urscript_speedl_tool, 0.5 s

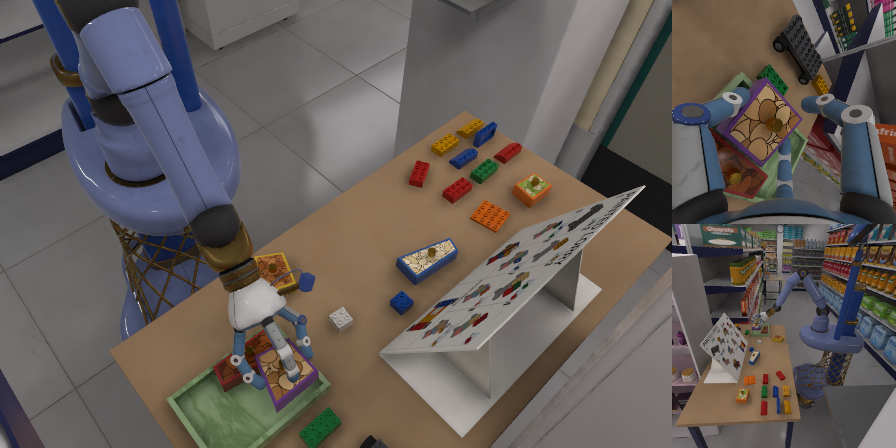R -74 770 326, 42 65 -63, -55 -38 -75, 69, tips 0 -50 146, 27 15 144, -40 24 147. Base. Camera 873, 0 78 62, 100 0 0

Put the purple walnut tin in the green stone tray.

speedl(in_tool([-0.012, -0.008, 0.011, 0.02, -0.01, 0.02]), a=5)
rq_move(159)
set_thumb([0.000, 0.000, 0.000])
set_index([0.000, 0.000, 0.000])
set_middle([0.000, 0.000, 0.000])
set_base([0.000, 0.000, 0.000])
